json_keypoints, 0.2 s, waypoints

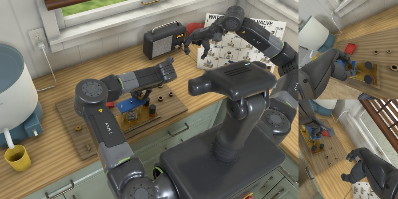R 458 -292 301, 0 -1 -100, 85 52 0, 52, tips 15 13 124, 24 80 125, 6 81 125, -10 40 66, -22 39 60. L 470 -38 154, 0 -1 -100, -81 -59 1, 19, tips 15 -30 124, 24 -63 125, 6 -65 125, -9 -40 59, -21 -40 54. Base. Camera -178 337 994, 55 -36 -75, -50 -87 5
{"right": {"points": [458.1, -291.1, 421.4, 427.5, -311.3, 301.5, 489.1, -273.5, 301.2], "thumb": [15.2, 13.3, 124.2], "index": [23.6, 80.5, 125.5], "middle": [6.0, 80.7, 125.0], "ring": [-10.1, 40.0, 65.9], "little": [-21.6, 38.9, 59.6]}, "left": {"points": [470.4, -36.9, 274.2, 453.9, -49.4, 154.3, 485.8, -26.3, 154.0], "thumb": [15.0, -29.5, 124.0], "index": [23.9, -62.8, 125.0], "middle": [5.9, -65.0, 125.4], "ring": [-9.5, -39.7, 59.5], "little": [-20.8, -39.5, 54.0]}, "base": [0.0, 0.0, 0.000]}

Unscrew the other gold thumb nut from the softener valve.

{"right": {"points": [457.7, -290.7, 421.3, 427.1, -310.8, 301.4, 488.8, -273.1, 301.2], "thumb": [15.3, 13.7, 124.2], "index": [23.7, 80.0, 125.6], "middle": [6.0, 80.3, 125.2], "ring": [-10.1, 40.1, 65.8], "little": [-21.4, 38.9, 59.7]}, "left": {"points": [470.8, -37.3, 274.2, 469.2, -50.1, 154.3, 469.7, -25.8, 154.1], "thumb": [17.5, -46.1, 119.0], "index": [22.6, -54.8, 123.0], "middle": [5.8, -55.6, 122.3], "ring": [-9.5, -40.3, 57.7], "little": [-20.7, -39.7, 52.3]}, "base": [0.6, -0.4, 0.000]}
